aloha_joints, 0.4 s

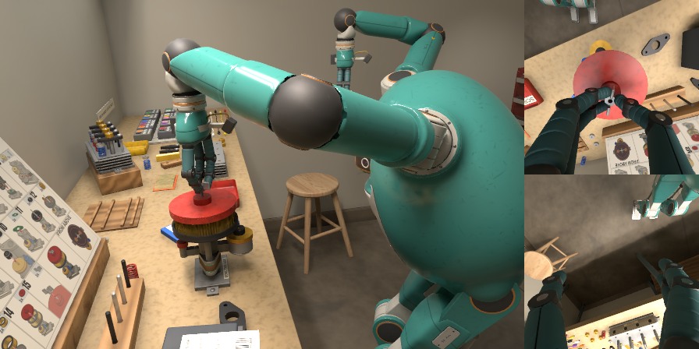R joints 103 135 -53 132 128 -101 -60, 248 -401 1081, 0 0 -100, 0 100 0, 126, tips 0 -75 146, 12 74 147, -12 74 147. L joints 130 91 -88 104 -67 97 131, 460 328 1062, 0 -1 -100, 0 100 -1, 4, tips 0 12 145, 12 -8 146, -12 -11 147. Torso joints 416. Base. Camera 125 1020 1374, 27 -89 -37, -96 -26 -6
[2.261, 1.590, -1.534, 1.807, -1.175, 1.700, 2.283, 0.03, 0.000, 0.012, 0.145, 0.012, -0.008, 0.146, -0.012, -0.011, 0.147, 1.797, 2.350, -0.930, 2.299, 2.231, -1.768, -1.054, 1.00, 0.000, -0.075, 0.146, 0.012, 0.074, 0.147, -0.012, 0.074, 0.147, 0.416, 0.000, 0.000, 0.000]

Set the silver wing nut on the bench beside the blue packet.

[2.285, 1.467, -1.507, 1.699, -1.153, 1.741, 2.069, 0.00, 0.000, -0.001, 0.139, 0.012, 0.001, 0.142, -0.012, 0.004, 0.141, 1.798, 2.351, -0.928, 2.298, 2.232, -1.769, -1.054, 1.00, 0.000, -0.075, 0.146, 0.012, 0.074, 0.147, -0.012, 0.074, 0.147, 0.416, 0.000, 0.000, 0.000]
